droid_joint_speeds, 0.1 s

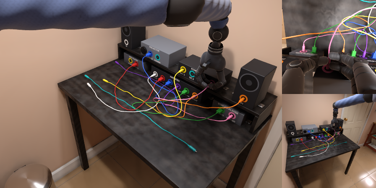R joints 73 87 -93 56 -71 9 22, 451 -1076 148, 1 -3 -100, 78 63 -1, 0, tips 0 -13 160, 15 8 161, -15 11 161. Torso joints 827. Base. Camera -411 -650 775, 80 -10 -60, -12 -99 1

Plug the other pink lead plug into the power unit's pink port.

[-0.01, -0.07, 0.00, -0.16, -0.01, 0.04, -0.08, 1.00, 0.000, 0.000, 0.000, 0.000, 0.000, 0.000, 0.000, 0.000, 0.000, 0.000, 0.000, 0.000, 0.00]
